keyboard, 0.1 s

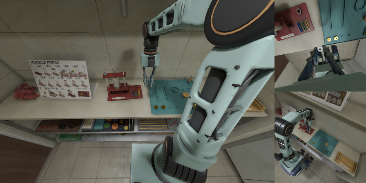R 70 405 418, 2 98 -21, 100 0 9, 22. Base. Camera 617, 0 76 65, 100 0 0

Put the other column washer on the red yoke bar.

> a21 r7 w8 q2 x6
